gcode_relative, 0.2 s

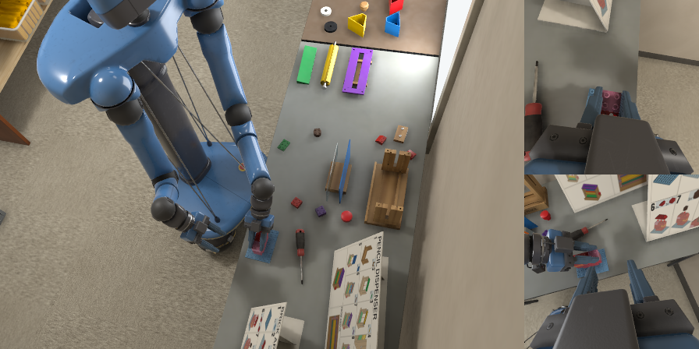R 490 -357 228, 66 16 -73, 25 -97 1, 50. L 565 -271 89, 22 -64 -74, -95 -32 0, 30. Base. Camera 1080 -596 1779, -35 30 -89, 81 57 -13

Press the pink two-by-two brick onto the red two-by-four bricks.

T2 G91 G1 X0.0 Y0.0 Z-0.5 A0.0 B0.0 C0.0 S0.0
